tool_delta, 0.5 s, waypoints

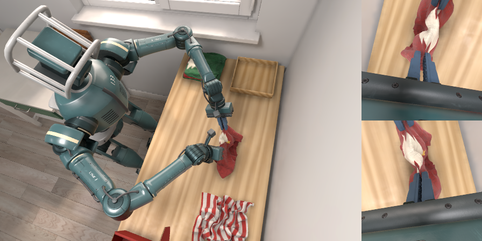R 42 908 281, 47 82 34, 87 -34 -36, 3. L 73 906 385, 21 84 -49, -92 34 18, 7. Base. Camera 1045, -13 89 43, 99 14 0

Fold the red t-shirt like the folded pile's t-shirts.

R477446534509500503499 L478554535490499498501 B500500500
